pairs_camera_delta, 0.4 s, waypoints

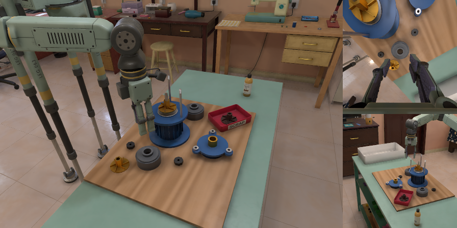R -83 23 661, 6 81 59, 50 48 -72, 48. Base. Camera 572, -6 -81 -58

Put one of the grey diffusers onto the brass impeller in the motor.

position x=+7 y=+81 z=+58 rotation rx=+0.4 ry=+7.6 rz=+5.0 | base forward=+0 left=+0 turn_left=+0.0
